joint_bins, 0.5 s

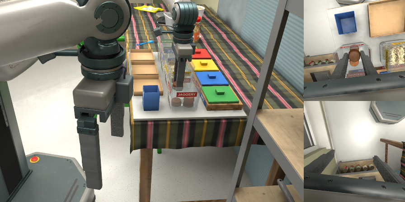R joints 117 65 -103 103 -77 98 -143, 547 -442 245, 0 0 -100, 0 100 0, 128. L joints 101 27 -106 94 -81 79 -100, 637 117 107, 0 0 -100, -27 96 0, 40. Torso joints 597. Base. Camera 682 -825 607, -12 84 -52, 98 17 4

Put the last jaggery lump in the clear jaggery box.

128 128 128 128 128 128 128 255 122 127 122 127 122 120 129 74 129 128 128 128
